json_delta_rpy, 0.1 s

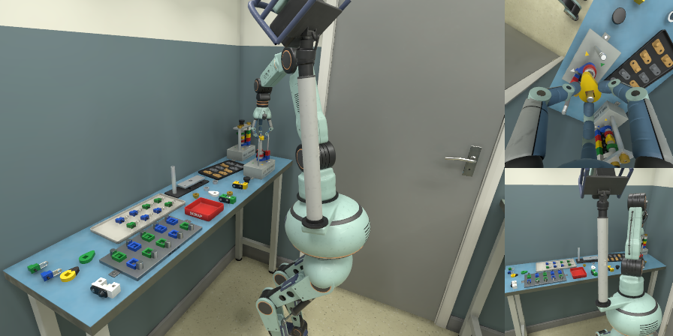R 326 -262 209, -1 2 -100, 100 5 -1, 30, tips 0 -22 146, 21 12 146, -20 11 146. Base. Camera -302 1072 597, 42 -83 -36, -89 -46 3

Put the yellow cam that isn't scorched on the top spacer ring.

{"arm": {"position": {"x": -0.1, "y": 0.4, "z": -2.8}, "grip": 0.11}}
